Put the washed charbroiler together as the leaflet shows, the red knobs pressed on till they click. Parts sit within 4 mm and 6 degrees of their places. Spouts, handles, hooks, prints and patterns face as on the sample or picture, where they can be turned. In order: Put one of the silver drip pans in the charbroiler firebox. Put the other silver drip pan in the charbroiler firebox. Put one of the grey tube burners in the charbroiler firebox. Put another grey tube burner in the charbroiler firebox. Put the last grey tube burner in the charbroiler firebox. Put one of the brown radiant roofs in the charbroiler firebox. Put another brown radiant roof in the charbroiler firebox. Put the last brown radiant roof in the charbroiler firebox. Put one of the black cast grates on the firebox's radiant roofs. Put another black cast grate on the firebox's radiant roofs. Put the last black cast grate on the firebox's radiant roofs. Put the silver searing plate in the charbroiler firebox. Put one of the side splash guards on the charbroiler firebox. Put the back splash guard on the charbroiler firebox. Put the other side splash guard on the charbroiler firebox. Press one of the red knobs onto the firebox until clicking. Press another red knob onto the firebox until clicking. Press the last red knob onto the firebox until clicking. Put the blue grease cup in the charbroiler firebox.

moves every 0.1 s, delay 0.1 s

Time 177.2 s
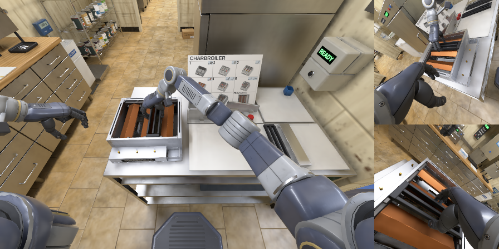C552 R462634363500600502400501496051t514513624i523579625m506579625r490543556l478542551e540591310 L401607322500600499435500424056t515489625i524418625m506418625r490460566l479461560e386604246 E500552

Rt500498500i500503500m500503500
Rt500497500i500504500m500504500
Rt501494499i500506500m500506500r500498503l501498502
Rt501497500i500503500m500502500r500499503l501497503
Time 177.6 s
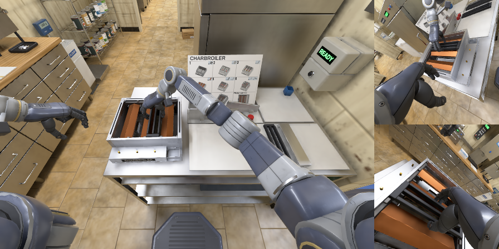C552 R462634363501600502400501496059t514510624i523584625m506584625r490543556l478542551e540591310 L401607322500600499435500424056t515489625i524418625m506418625r490460566l479461560e386604246 E500552

R501499499t501500500i500499500m500499500r500498506l500498505
R501497499t500503500r500499505
R501496499r500500504l500500502
R501495499r500500502l501500502
